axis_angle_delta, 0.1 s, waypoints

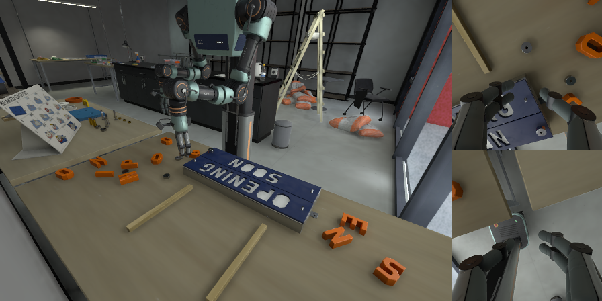R 240 -262 106, 1 0 -100, -17 -99 0, 38, tips 0 -28 145, 12 27 146, -12 27 146. L 477 206 104, 1 4 -100, -36 -93 -4, 41, tips 0 30 145, 12 -28 146, -12 -28 147. Base. Camera 884 801 479, -66 -59 -46, -68 73 3

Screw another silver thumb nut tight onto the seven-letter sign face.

right position: -0.1 0.0 0.0; rotation: 0.15 0.07 -0.99 0.3; thumb: 0.0 0.0 0.0; index: 0.0 0.0 0.0; middle: 0.0 -0.1 0.0
left position: 6.6 -1.2 -3.6; rotation: 0.03 -0.02 1.00 19.3; gripper: 4.2; thumb: 0.0 0.1 0.0; index: 0.0 -0.1 0.0; middle: 0.0 -0.1 0.0
base: 0.0 -0.1 0.0
